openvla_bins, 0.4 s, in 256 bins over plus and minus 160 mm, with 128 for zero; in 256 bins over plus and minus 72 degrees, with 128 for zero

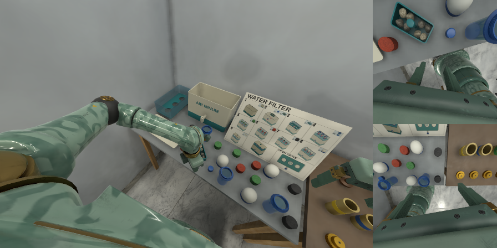R 421 183 333, 0 67 74, 91 30 -27, 110. L 29 187 573, 8 67 74, 43 65 -63, 45. Base. Head 24 48. Camera 640, 0 -67 -74

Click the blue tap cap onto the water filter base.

128 128 128 128 128 128 255 174 130 135 130 171 159 103 128 128 128 128 128
